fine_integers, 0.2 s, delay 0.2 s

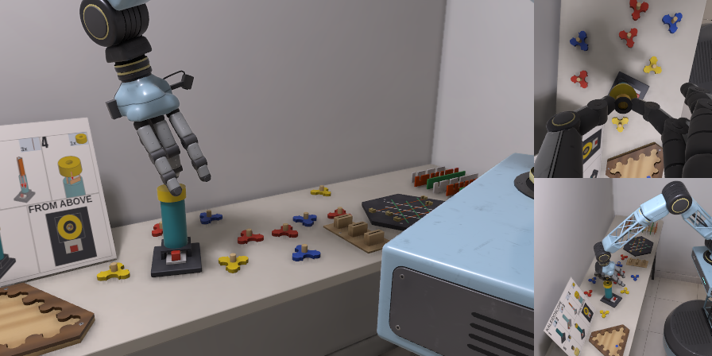R 729 19 196, -5 -25 -97, -97 25 -2, 20, tips 0 -23 175, 30 95 176, 0 20 177, -30 103 173. Camera 39 507 424, 64 -71 -30, -75 -66 -2
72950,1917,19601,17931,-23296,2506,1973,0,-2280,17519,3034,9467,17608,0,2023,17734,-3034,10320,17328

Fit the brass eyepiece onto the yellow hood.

72944,1957,19186,17904,-23325,2580,511,0,-811,16918,3034,9430,17624,0,-250,16849,-3034,10874,16999
